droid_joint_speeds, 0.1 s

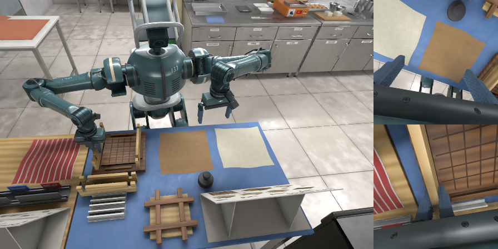R joints 75 90 -73 133 -89 92 53, 303 -350 97, 0 0 -100, 17 99 0, 12. L joints 121 38 -94 100 -63 101 -116, 415 148 283, 0 0 -100, 0 -100 0, 110. Torso joints 321. Base. Camera 944 -158 862, -65 23 -72, 30 95 4

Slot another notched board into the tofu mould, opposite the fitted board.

[-0.06, 0.02, -0.04, -0.02, -0.06, -0.08, -0.04, 1.00, 0.00, 0.00, 0.00, 0.00, 0.00, 0.00, 0.00, 0.00, 0.000, 0.000, 0.000, 0.00]
